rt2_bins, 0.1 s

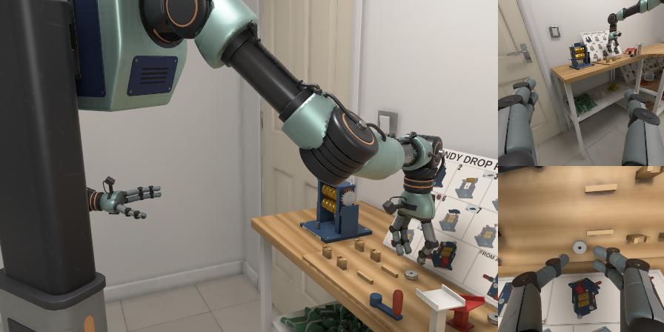R 420 -540 921, 0 0 -100, 60 80 0, 35, tips 0 -27 146, 12 26 147, -12 26 147. L 373 225 931, 44 -90 -2, -88 -43 -19, 126, tips 0 75 145, 12 -74 147, -12 -74 147. Base. Camera -523 -693 1339, 83 51 -23, 52 -85 -2

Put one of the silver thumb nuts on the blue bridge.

0 128 128 127 128 128 129 184 128 128 128 128 128 128 128 128 128 128 128 128 128 128 128 0 128 128 128 128 128 128 128 128 128 128 128 128
